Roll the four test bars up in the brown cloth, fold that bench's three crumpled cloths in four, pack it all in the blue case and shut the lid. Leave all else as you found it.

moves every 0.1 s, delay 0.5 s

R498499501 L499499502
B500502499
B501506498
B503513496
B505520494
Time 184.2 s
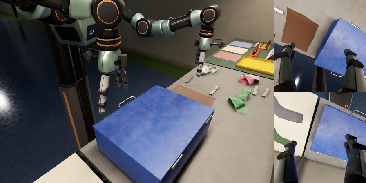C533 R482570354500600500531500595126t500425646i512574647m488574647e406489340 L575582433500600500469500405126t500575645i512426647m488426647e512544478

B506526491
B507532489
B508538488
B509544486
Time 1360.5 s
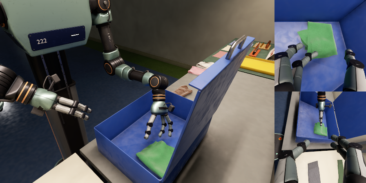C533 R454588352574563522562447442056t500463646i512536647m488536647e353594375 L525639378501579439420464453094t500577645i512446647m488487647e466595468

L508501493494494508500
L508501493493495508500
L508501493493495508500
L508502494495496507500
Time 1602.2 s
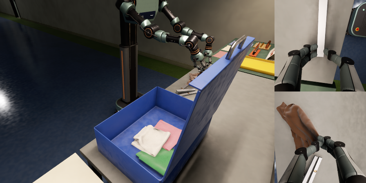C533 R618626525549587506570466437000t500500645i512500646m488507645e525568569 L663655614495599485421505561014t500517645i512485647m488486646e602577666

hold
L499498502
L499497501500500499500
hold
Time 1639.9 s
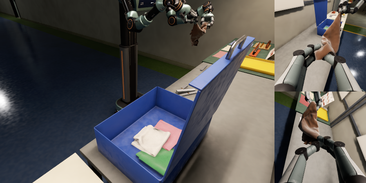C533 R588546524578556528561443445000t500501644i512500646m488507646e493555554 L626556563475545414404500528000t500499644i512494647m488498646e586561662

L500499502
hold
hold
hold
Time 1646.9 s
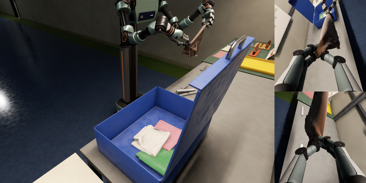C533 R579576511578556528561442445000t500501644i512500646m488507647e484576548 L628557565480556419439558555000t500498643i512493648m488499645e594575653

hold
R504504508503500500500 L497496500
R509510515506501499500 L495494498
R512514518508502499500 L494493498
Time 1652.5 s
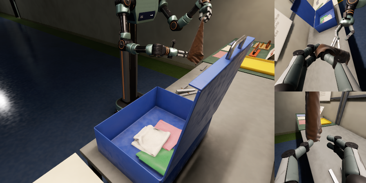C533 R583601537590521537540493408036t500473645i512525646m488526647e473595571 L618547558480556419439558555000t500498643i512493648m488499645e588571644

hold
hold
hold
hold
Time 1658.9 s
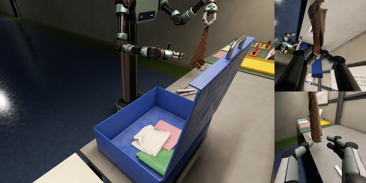C533 R578602538591518537537500407036t500473645i512525646m488526647e467596572 L629556562487585449598501478000t500497643i512493648m488501645e594556637

L500502501502484509500
L499501501502485509500
L499501502502485509500
L499500502502484509500
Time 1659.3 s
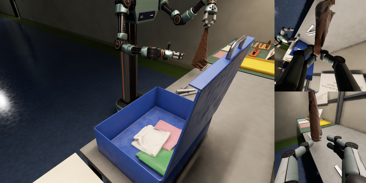C533 R578602538591518537537500407036t500473645i512525646m488526647e467596572 L629558563488586450599514500000t500497643i512493648m488501645e593557637

L500500502502484510500
L500499501502484510500
L500499502503484509500
L499499502503484509500
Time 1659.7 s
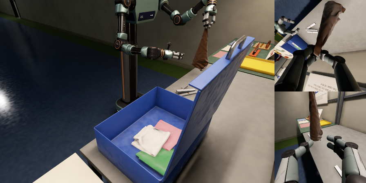C533 R578602538591518537537500407036t500473645i512525646m488526647e467596572 L629559563488586450594527523000t500497643i512494647m488501645e593558637

L499499501502484509500
L499499501502485509500
L499499502502485509500
L500498502502484509500
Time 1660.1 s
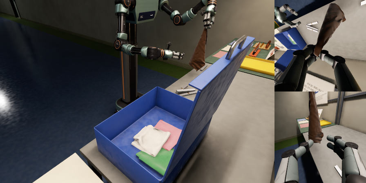C533 R578602538591518537537500407036t500473645i512525646m488526647e467596572 L629559563488586450581538545000t500497642i512494647m488501645e593558637

L500499502502484509500
L500499501502484509500
L499499502502484509500
L499499502502484509500
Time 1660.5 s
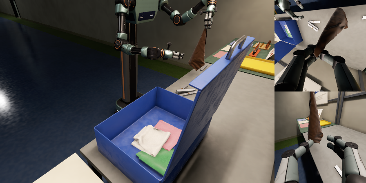C533 R578602538591518537537500407036t500473645i512525646m488526647e467596572 L629559563488586450563545563000t500496642i512494647m488501645e593557637

L499499502502485509500
L500499501502484510500
L500499501502484510500
L500499502502484509500
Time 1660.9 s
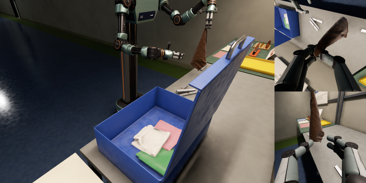C533 R578602538591518537537500407036t500473645i512525646m488526647e467596572 L629559563488586450540550577000t500496642i512495647m488501645e593558637

L499499502502485509500
L499499502502484509500
L499499501502484509500
L499499501502484509500
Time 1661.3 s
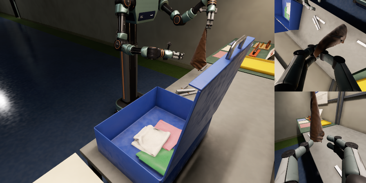C533 R578602538591518537537500407036t500473645i512525646m488526647e467596572 L629559563488586450514551585000t500496642i512495647m488501645e593557637

L500499501502484510500i500524486
L500499502502484510500
L500499502502484509500
L499499502502484509500
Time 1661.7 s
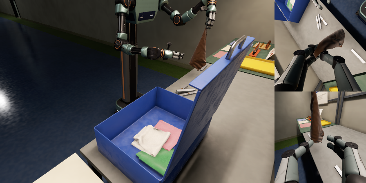C533 R578602538591518537537500407036t500473645i512525646m488526647e467596572 L629559563488586450488549586000t500496642i512495647m488501645e593558637

L499499501502484509500
L499499501502486509500t500478484
L500499501501491506500
L500499502
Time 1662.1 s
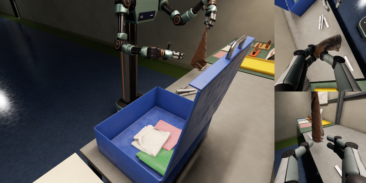C533 R578602538591518537537500407036t500473645i512525646m488526647e467596572 L629559563488586450462543582000t500496642i512496646m488501645e593558638

L500499502500499500500
hold
hold
hold
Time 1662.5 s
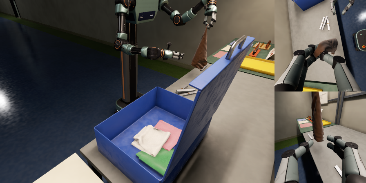C533 R578602538591518537537500407036t500473645i512525646m488526647e467596572 L629559562487586450442535574000t500495642i512496646m488501645e593558637

hold
hold
hold
hold
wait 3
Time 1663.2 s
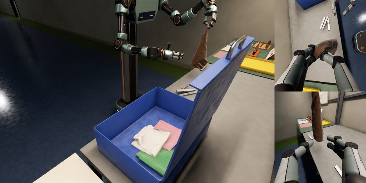C533 R578602538591518537537500407036t500473645i512525646m488526647e467596572 L629559563488586450442535573000t500495642i512496646m488501645e593558638

L499499502501493504500
L499499502502486508500
L499499502502483510500
L500499501502483510500
L500499501502483510500
L500498502502483510500
L499498502502483510500
L499499502503483510500
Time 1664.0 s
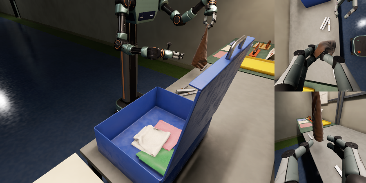C533 R578602538591518537537500407036t500473645i512525646m488526647e467596572 L629559563488586450428527564000t500495642i512496646m488501645e593558638

L499499501503483510500
L499499501502483510500
L499499501502483509500
L499499501502484509500
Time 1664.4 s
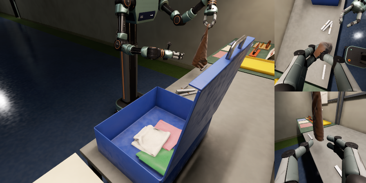C533 R578602538591518537537500407036t500473645i512525646m488526647e467596572 L629559563488585449411514544000t500495642i512497646m488501645e593558638

L499499501502483510500
L499499501502483510500
L499499501502483510500
L499499501502483510500
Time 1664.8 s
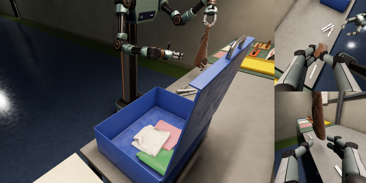C533 R578602538591518537537500407036t500473645i512525646m488526647e467596572 L629559562488586450402499522000t500494641i512498646m488501644e593558637

L499499501502483510500
L499499501502484509500
L499499501503483510500
L499499501503483510500
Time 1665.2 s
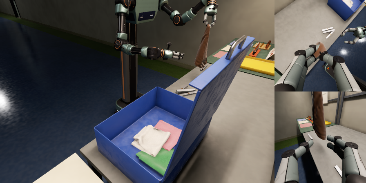C533 R578602538591518537537500407036t500473645i512525646m488526647e467596572 L629559562488586450401484497000t500494641i512500645m488502644e593558637

L499498501502483510500t500481486
L498498501502483510500
L499499501502483510500
L499499501502483510500t500483487
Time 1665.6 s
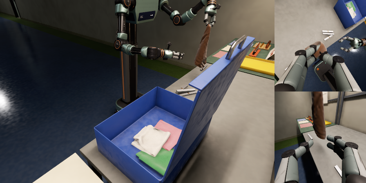C533 R578602538591518537537500407036t500473645i512525646m488526647e467596572 L629559562488586450408471473000t500493641i512500645m488502644e592558637

L499499501502483509500
L499499501502483509500
L499499501502483510500
L499499502502483510500
